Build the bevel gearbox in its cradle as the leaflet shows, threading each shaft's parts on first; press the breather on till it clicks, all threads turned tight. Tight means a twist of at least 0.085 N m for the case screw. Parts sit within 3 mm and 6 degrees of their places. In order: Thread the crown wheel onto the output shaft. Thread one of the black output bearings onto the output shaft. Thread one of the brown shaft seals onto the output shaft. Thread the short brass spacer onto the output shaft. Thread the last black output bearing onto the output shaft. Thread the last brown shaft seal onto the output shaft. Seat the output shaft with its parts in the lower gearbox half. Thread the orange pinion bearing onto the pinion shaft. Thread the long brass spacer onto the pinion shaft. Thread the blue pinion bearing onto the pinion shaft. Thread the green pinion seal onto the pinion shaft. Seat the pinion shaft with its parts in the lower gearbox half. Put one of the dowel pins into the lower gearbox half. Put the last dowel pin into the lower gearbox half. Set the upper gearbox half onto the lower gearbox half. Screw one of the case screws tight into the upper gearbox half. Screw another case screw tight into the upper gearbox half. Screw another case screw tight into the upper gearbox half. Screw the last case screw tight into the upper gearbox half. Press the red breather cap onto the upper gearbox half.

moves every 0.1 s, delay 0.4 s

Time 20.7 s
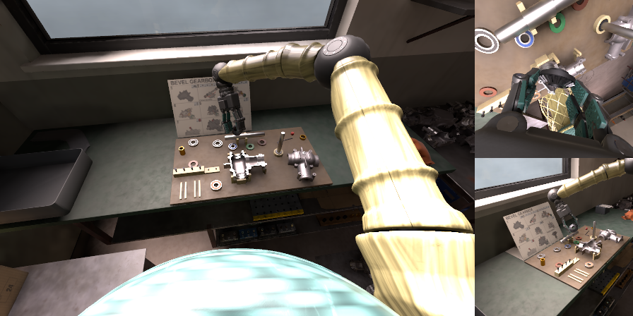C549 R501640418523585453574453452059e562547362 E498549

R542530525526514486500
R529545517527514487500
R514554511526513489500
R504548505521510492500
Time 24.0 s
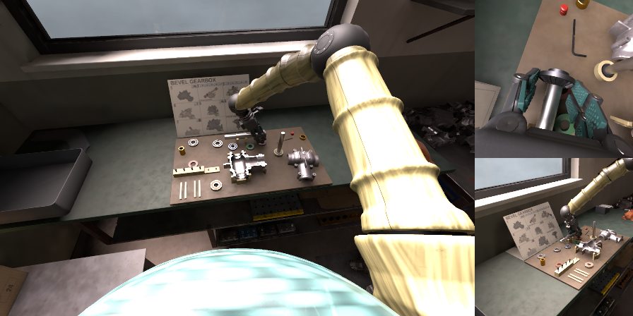C549 R530671438549587508515500401059e558544361 E498549

hold
R493499499
R486499498
R478499496
R471500495
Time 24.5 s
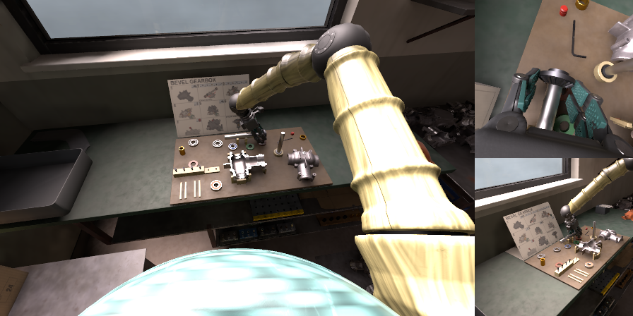C549 R531671438549587508515500401059e558543361 E498549

R469500495
R471500495
R477500496
R485501497
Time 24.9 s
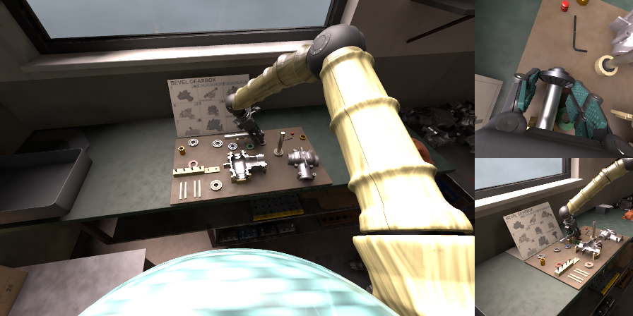C549 R525671437549587508515500401059e555544361 E498549

R490502498
R495502499500500501510
R498502499
hold
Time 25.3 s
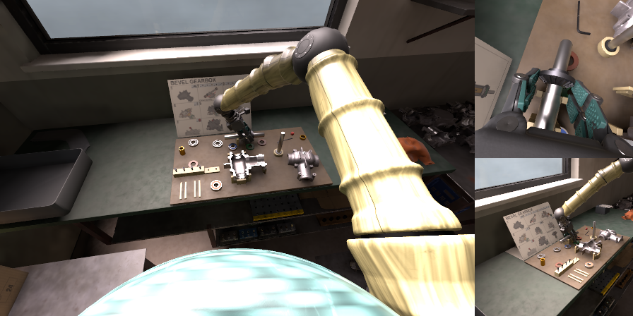C549 R513670436550587508515500401059e547546361 E498549

hold
hold
R501500500
R501500500
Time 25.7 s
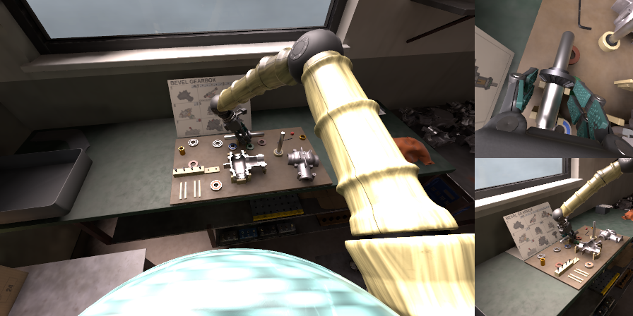C549 R510671435549587508515500401069e545546361 E498549

hold
hold
hold
hold
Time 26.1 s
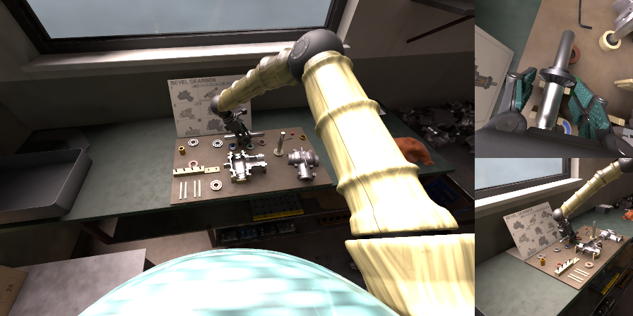C549 R511671435549587508515500401069e545546361 E498549

hold
R499499500
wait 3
R500493499
R500484500499499500500
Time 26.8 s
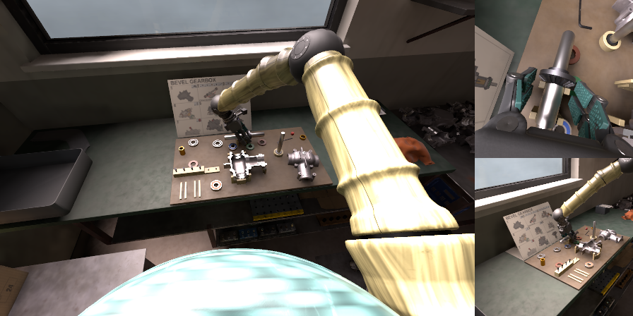C549 R511671435549587508515500401069e545546361 E498549

R500475501497494503500e509482497
R499471502494488506500
R497471504491481509500
R494474505489475512500
R490477505489472513500
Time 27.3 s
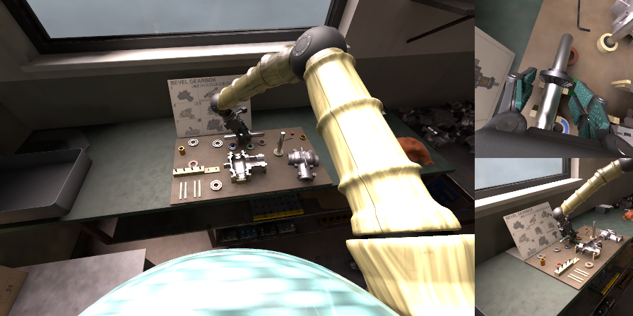C549 R511667435549587508516500401069e546544360 E498549

R485479504490471513500
R479483503492471513500
R475488502494471513500
R471494502496471514500
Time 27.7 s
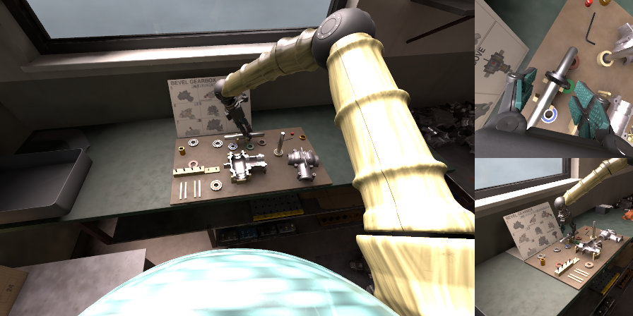C549 R509655437535593508543492410069e558536359 E498549

R469497502498471514500
R468499501500470514500
R467501500501470514500
R467501499503470514500
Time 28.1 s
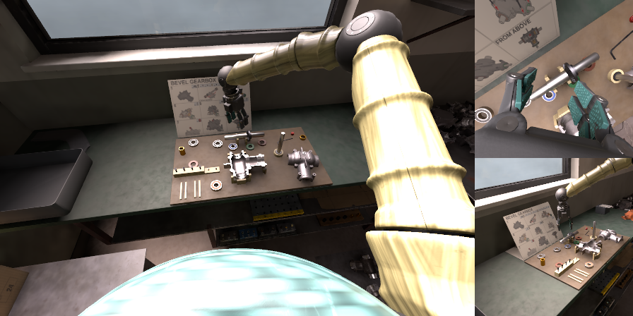C549 R500647438513599507579494439069e570538359 E498549

R467501499504471514500
R467502498506471514500
R467504497508471514500
R468506497510472514500
